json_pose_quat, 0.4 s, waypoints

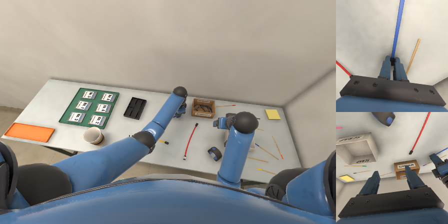R 393 -270 982, 39 -7 -92, 12 99 -3, 70. L 544 -56 814, 0 -1 -100, 92 39 0, 13. Base. Camera 98 1 1596, 51 1 -86, 2 -100 0
{"right": {"position": [0.393, -0.270, 0.982], "rotation": [0.203, 0.056, 0.977, -0.025], "gripper": 0.070}, "left": {"position": [0.544, -0.056, 0.814], "rotation": [0.000, 0.553, 0.833, -0.003], "gripper": 0.013}, "base": [0.000, 0.000, 0.000]}

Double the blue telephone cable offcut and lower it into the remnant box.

{"left": {"position": [0.530, -0.056, 0.846], "rotation": [-0.002, 0.578, 0.816, 0.001], "gripper": 0.000}}
